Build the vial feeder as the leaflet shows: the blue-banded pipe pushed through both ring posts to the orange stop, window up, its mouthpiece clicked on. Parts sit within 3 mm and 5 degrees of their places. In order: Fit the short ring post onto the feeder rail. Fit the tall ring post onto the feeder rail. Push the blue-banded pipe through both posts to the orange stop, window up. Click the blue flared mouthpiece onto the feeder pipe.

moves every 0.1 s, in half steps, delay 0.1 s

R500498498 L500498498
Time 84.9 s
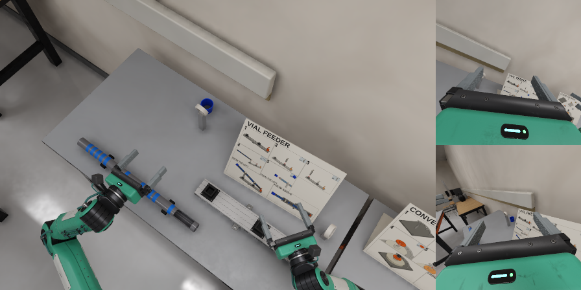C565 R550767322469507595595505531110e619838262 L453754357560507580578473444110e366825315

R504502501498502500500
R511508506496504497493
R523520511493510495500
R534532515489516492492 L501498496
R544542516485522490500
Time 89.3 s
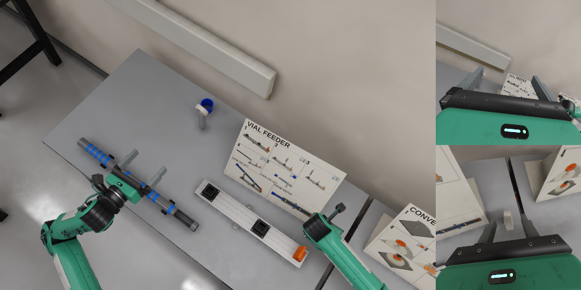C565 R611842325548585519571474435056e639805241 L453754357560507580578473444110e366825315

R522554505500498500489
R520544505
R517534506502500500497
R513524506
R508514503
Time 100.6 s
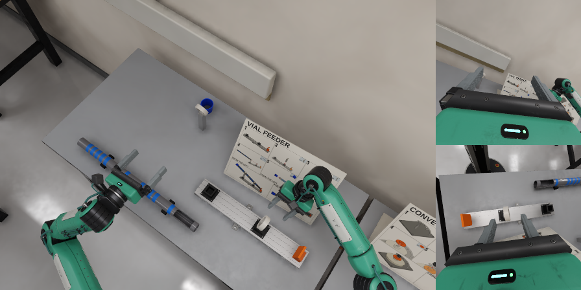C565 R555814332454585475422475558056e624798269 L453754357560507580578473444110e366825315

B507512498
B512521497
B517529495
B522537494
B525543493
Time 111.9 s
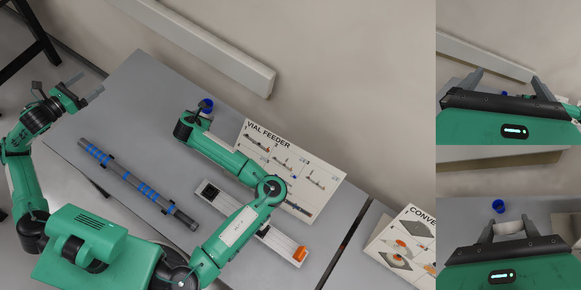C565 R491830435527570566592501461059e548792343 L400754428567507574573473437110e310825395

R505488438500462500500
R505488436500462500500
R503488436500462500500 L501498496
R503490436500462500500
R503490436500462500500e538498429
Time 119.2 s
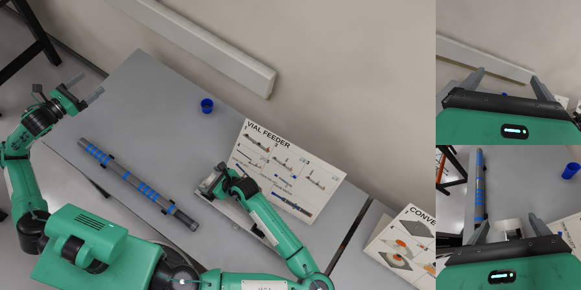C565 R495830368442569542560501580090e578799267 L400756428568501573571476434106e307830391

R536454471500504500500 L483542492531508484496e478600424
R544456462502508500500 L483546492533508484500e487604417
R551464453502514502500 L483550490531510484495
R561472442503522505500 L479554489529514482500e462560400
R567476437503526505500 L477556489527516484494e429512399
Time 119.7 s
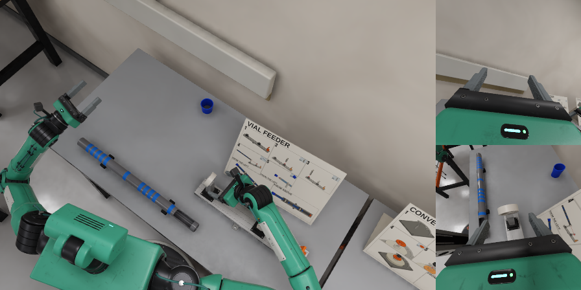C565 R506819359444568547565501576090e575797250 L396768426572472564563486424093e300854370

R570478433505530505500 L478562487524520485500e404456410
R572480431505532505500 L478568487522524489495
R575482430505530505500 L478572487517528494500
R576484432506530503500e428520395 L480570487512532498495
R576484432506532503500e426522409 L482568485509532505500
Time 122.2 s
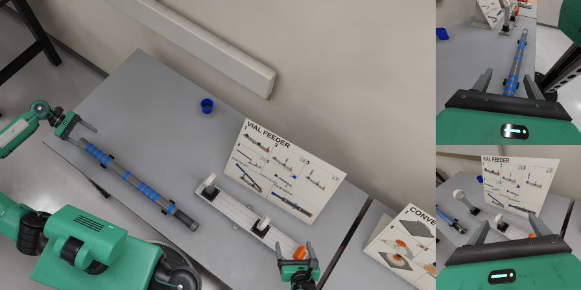C565 R565805304498554584600501502090e523808183 L376841414580546462455505411071e275819361

L485532494514516530500
L486528496512514528500
L488524498511510522500
L492516497508506515500
L494508497505504511500
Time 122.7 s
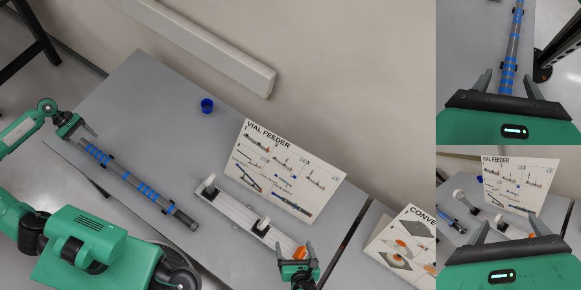C565 R565805305498554584600501502090e523808183 L372850413560569460443501418071e278820366

L496504497
hold
hold
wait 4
L499498496
hold
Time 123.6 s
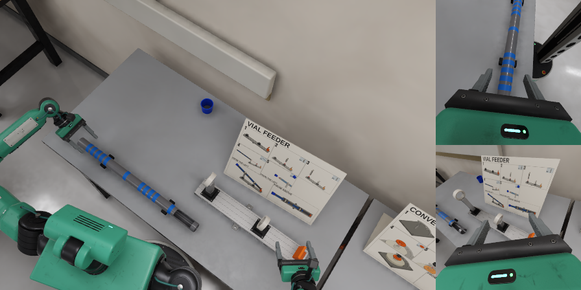C565 R565805304498554584600501502090e523808183 L371851413556572460442500419071e279820366

L500498498
hold
hold
L503508496
L507522491500502500500
L516540486
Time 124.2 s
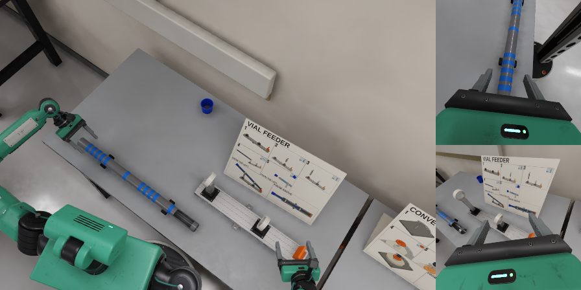C565 R565805304498554584600501502090e523808183 L371852413556572460442500419071e279821366

L523552483500502500495
L525554481
L527550480500500500496
L525540481e506510503
L521530483
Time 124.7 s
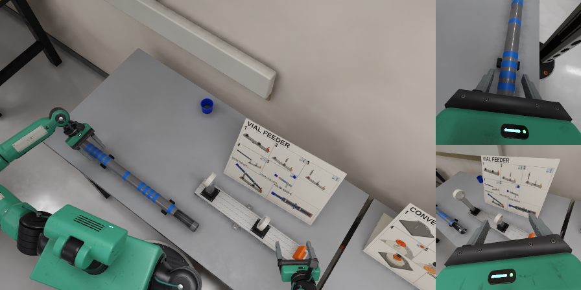C565 R565805304498554584600501502090e523808183 L377866408555572459440500420062e280826367

L516520486
L510512489
L503504494
L500500498
hold
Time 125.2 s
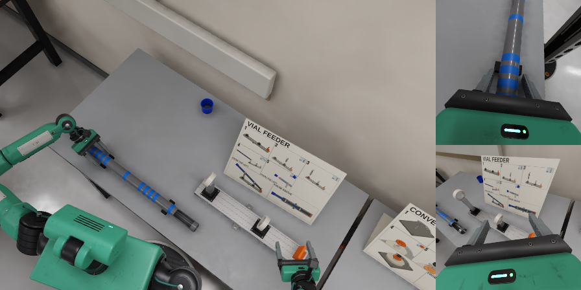C565 R565805304498554584600501502090e523808183 L381871405555572459440500420062e281827367

L500498500502500500460
L500498498502500500460
L498498498500500500460
L498498498500500500490
L498498498500500500490
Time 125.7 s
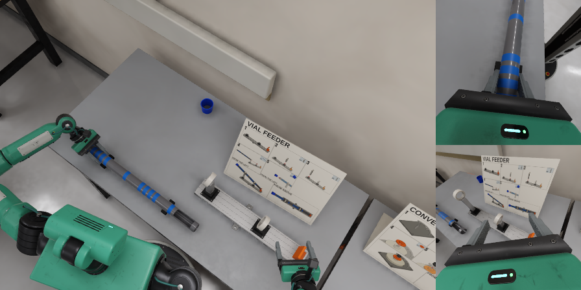C565 R565805304498554584600501502090e523808183 L381871405555573459441500420040e281827367

L498498498500500500490
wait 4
L498494498
L498490498
L500480500
L500472500
L500460500
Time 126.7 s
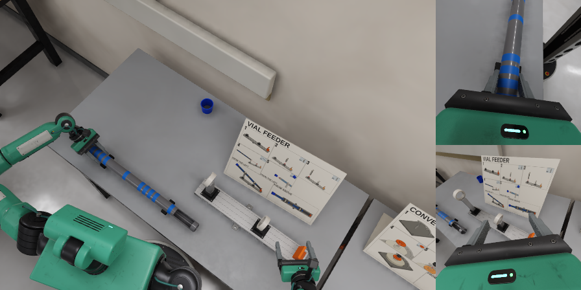C565 R565804304498554584600501502090e523808183 L381868405555574460441500420040e281827367

L499448504
L501436508
L502430512500500498500
L502424516500500500500
L503420523500500500500
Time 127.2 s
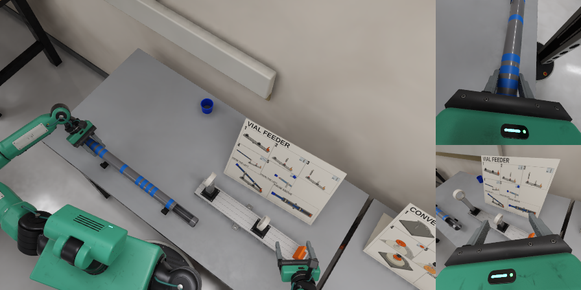C565 R565804304498554584600501502090e523808183 L381853408554574460440500420040e282824369

L502418529502500500500
L502416531502500500500
L503414533502500500500
L503416535504500503500
L505420537504500503500
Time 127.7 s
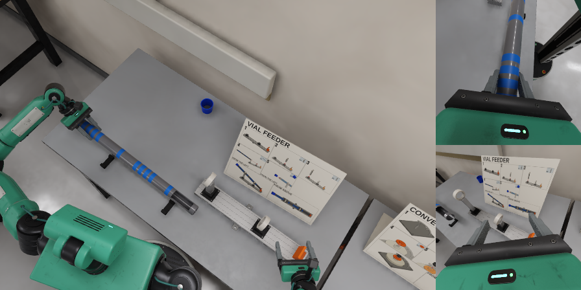C565 R565805304498554584600501502090e523808183 L382831417551577462440501420040e288821378

L505420539504500503500
L504422543504498503500
L504424545504498503500e537454540
L505426547506500503500e528432532
Re504506503 L505430551506500503500e526420528
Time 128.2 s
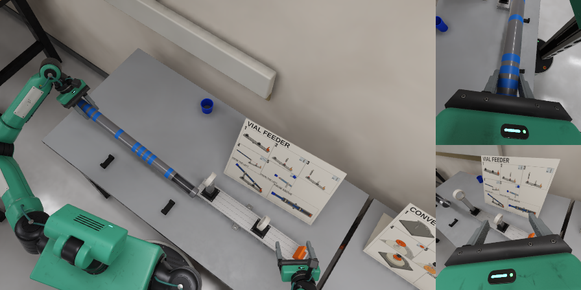C565 R565805305498554584600501502090e523808183 L383810429547582466440502420040e299812390

L507440553506498503500e527424526
L509448552506498503500e533432523
L514462542506500503500e535454521
L518476533506500503500e530464516
L522488519504500501500e524474514
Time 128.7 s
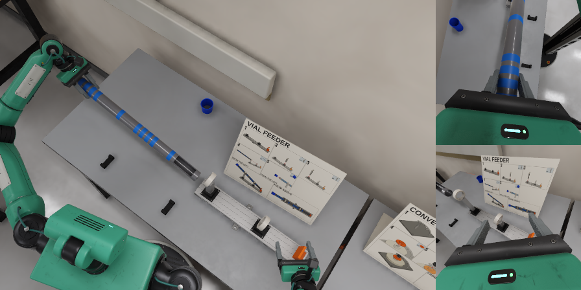C565 R565805304498554584600501502090e523809183 L387796443542586471440503420040e308793397

L523494507502500500500e515486506
L521502497e511496506
L518504490
L514502488
L507500491
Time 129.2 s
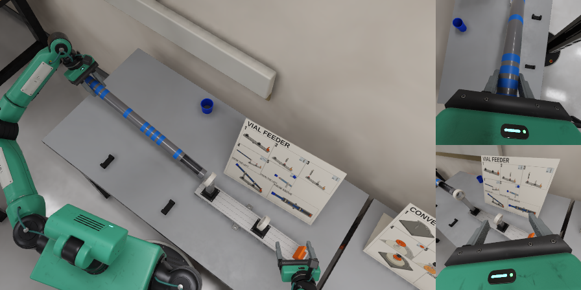C565 R565805304498554584600501502090e523809183 L392797444541587473440504420040e312789399

L503498494
L501498496499500496500
hold
hold
hold
hold
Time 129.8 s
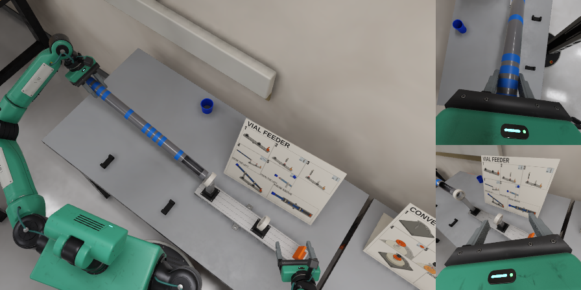C565 R565805304498554584600501502090e523809183 L393797443541587473440504420040e312790399

L503498496
L505498493
L505500491
L507500491
L507500491
L507498491
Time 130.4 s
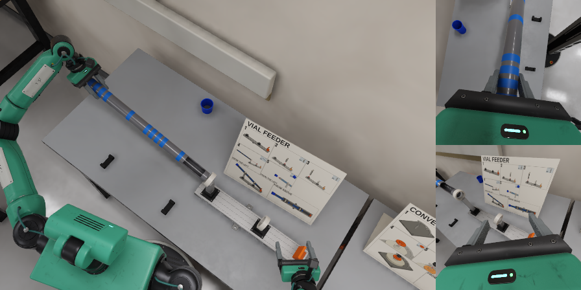C565 R565805304498554584600501502090e523809183 L395798442541587473440504420040e312790399

L507498493
L507500491
L507500491
L507500493498500498500
L505498495
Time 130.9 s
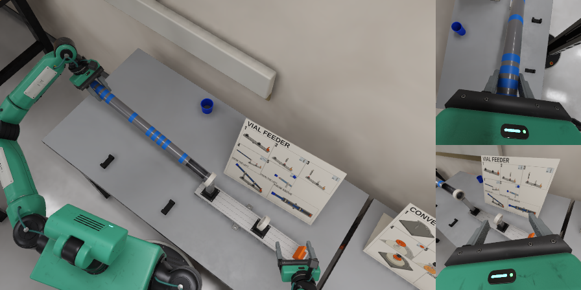C565 R565805304498554584600501502090e523809183 L397798440541587473440504420040e312791399

hold
hold
hold
hold
L503498492
L512502488
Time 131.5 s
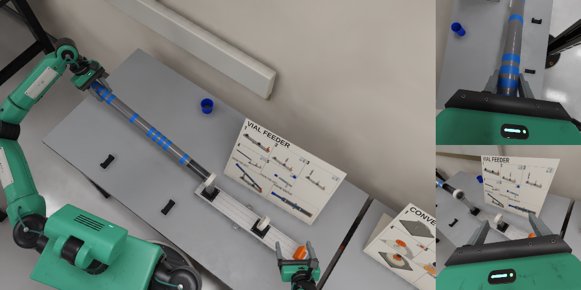C565 R565805304498554584600501502090e523809183 L398799440541587473440504420040e313791399

L523506481
L532508474
L541510465
L548514460
L550514461
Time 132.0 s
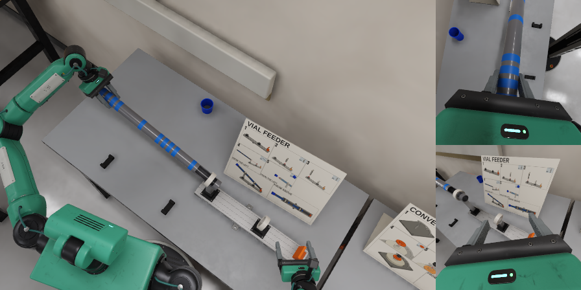C565 R565805304498554584600501502090e523809183 L407802433541587474440504420040e314792400

L552514461
L552514459e519498509
L550514459e525498512
L550514459
L550514459
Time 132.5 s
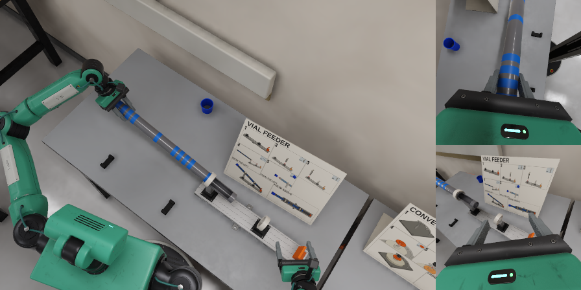C565 R565804304498554584600501502090e523809183 L422806423541587474440504420040e319793403

L550516461
L550514461
L550514459
L550514461
L543512464
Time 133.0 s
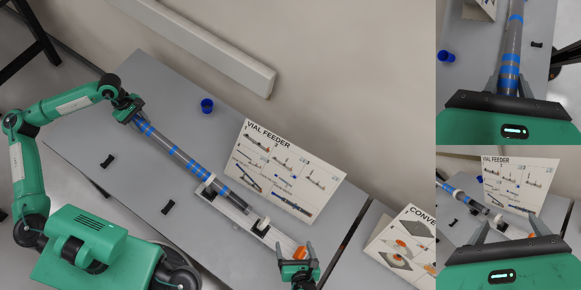C565 R565805304498554584600501502090e523809183 L436811412541587474440504420040e328795406

L534510471
L523506479
L514502486
hold
hold
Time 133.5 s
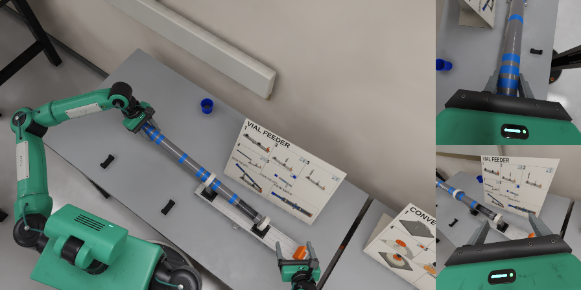C565 R565805304498554584600501502090e523809183 L444814406542587474440504420040e334796408

hold
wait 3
L496496499
hold
L496496497
hold
